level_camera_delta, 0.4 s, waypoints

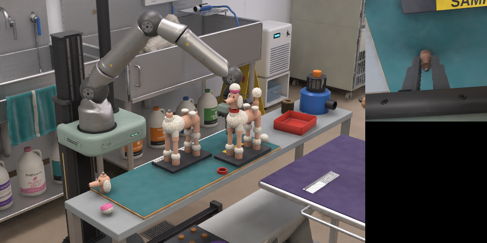R 179 821 1944, 0 100 0, -70 0 -71, 15. Base. Camera 867, 0 37 93, 100 1 0

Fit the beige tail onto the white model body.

R434388435500500500485 B500500500
